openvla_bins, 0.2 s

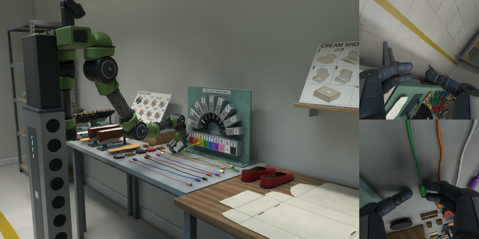R -23 208 2095, -29 91 31, -79 -4 -61, 22, tips 0 -21 129, 12 19 131, -12 19 131. L -912 40 2315, -39 83 40, -84 -50 21, 23, tips 0 20 130, 12 -19 130, -12 -19 130. Base. Camera 564, -1 -99 -17

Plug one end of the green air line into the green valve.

124 129 125 128 128 128 45 128 128 128 128 128 128 128 128 128 128 128 128 128 128 128 47 128 128 128 128 128 128 128 128 128 128 128 128
